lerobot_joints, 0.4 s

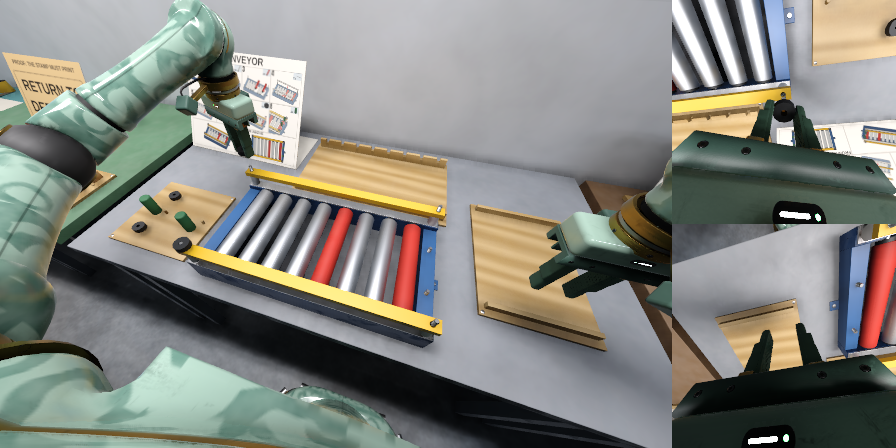R joints 142 55 -126 130 132 -90 92, 399 -243 157, 1 -1 -100, 0 100 -1, 33. L joints 88 52 -59 85 133 -141 62, 558 369 162, 0 1 -100, 35 94 1, 28. Torso joints 247. Base. Head 17 52. Camera 178 22 466, 59 18 -78, 30 -95 0
{"right_j1.pos": 141.9, "right_j2.pos": 55.5, "right_j3.pos": -126.2, "right_j4.pos": 129.9, "right_j5.pos": 131.8, "right_j6.pos": -89.9, "right_j7.pos": 92.2, "right_grip.pos": 30, "left_j1.pos": 88.0, "left_j2.pos": 52.0, "left_j3.pos": -58.7, "left_j4.pos": 84.6, "left_j5.pos": 132.8, "left_j6.pos": -140.7, "left_j7.pos": 62.4, "left_grip.pos": 25, "t1.pos": 247.0, "forward.pos": 0.0, "left.pos": 0.0, "turn_left.pos": 0.0, "pan.pos": 17.3, "tilt.pos": 51.7}

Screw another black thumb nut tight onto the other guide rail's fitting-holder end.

{"right_j1.pos": 141.9, "right_j2.pos": 55.5, "right_j3.pos": -126.2, "right_j4.pos": 129.9, "right_j5.pos": 131.8, "right_j6.pos": -89.9, "right_j7.pos": 92.2, "right_grip.pos": 30, "left_j1.pos": 86.5, "left_j2.pos": 51.8, "left_j3.pos": -58.1, "left_j4.pos": 84.8, "left_j5.pos": 131.1, "left_j6.pos": -139.5, "left_j7.pos": 61.5, "left_grip.pos": 0, "t1.pos": 247.1, "forward.pos": -0.1, "left.pos": -0.1, "turn_left.pos": 0.0, "pan.pos": 17.2, "tilt.pos": 51.7}
